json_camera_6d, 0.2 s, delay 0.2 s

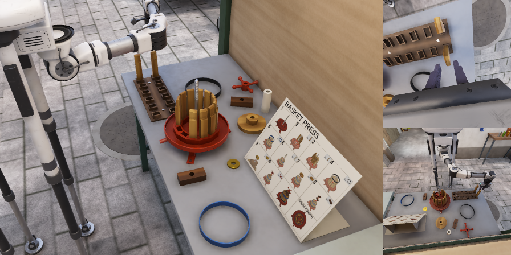R -191 -407 1832, 0 77 64, -34 -60 72, 30. Base. Camera 1798, -1 -77 -64
{"arm": {"position": [-0.191, -0.407, 1.832], "rotation": [-0.939, 0.219, -0.264, -0.343, -0.598, 0.725], "gripper": 0.030}, "base": [0.000, 0.000, 0.000]}

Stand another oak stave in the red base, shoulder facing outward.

{"arm": {"position": [-0.192, -0.403, 1.835], "rotation": [-0.940, 0.219, -0.261, -0.341, -0.600, 0.723], "gripper": 0.030}, "base": [0.000, 0.000, 0.000]}
